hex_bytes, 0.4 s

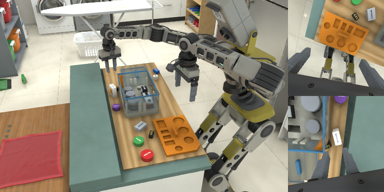R -190 693 1276, 1 100 0, -86 0 -50, 30. L 157 589 894, 0 100 0, -37 0 93, 110. Base. Camera 871, -1 56 83, 100 2 0

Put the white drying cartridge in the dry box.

7A0831A40800800800BB3800800800800800800000800800800
